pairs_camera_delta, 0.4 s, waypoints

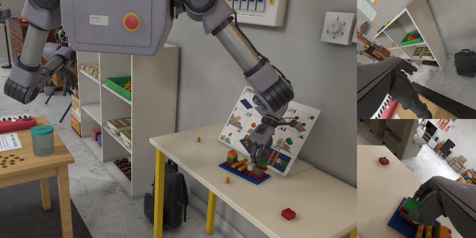R 319 160 1257, -3 94 35, -70 23 -68, 25, tips 16 27 124, 22 67 125, 5 66 125, -12 43 56, -28 40 51. L -518 -136 1543, -5 94 34, -10 34 -94, 96, tips 15 12 123, 26 -105 124, 5 -106 125, -16 -106 122, -40 -102 103. Base. Camera 647, 5 -94 -34

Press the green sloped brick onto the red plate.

R: position x=+1 y=+8 z=+3 rotation rx=-0.9 ry=-1.5 rz=+1.1 grip=-15 thumb thumb_x=+5 thumb_y=+35 thumb_z=-15 index index_x=-2 index_y=-20 index_z=-7 middle middle_x=+0 middle_y=-19 middle_z=-8 ring ring_x=+0 ring_y=+0 ring_z=+0 little little_x=+0 little_y=+0 little_z=+0 | L: position x=+0 y=+0 z=+0 | base forward=+0 left=+0 turn_left=+0.0
